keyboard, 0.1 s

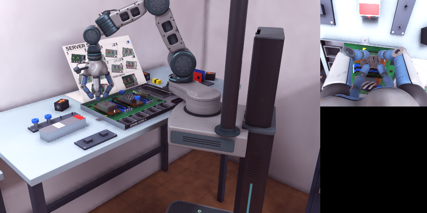R -272 484 1276, 1 100 0, -14 0 99, 38, tips 0 -29 157, 28 0 157, 0 28 157, -28 0 157. Base. Camera 584, 0 39 92, 100 0 0

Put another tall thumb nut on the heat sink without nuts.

> a18 s9 q7 x1
